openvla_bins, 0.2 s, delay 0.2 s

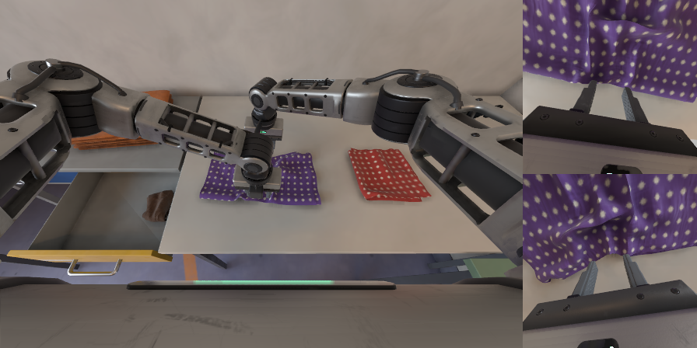R 7 -83 615, 0 54 84, -100 -7 4, 46. L -8 56 527, 1 46 89, 100 7 -5, 46. Base. Head 0 57. Camera 1326, 0 -54 -84

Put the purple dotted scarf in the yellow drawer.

127 129 129 128 128 128 107 128 129 129 128 128 128 106 128 128 128 128 128
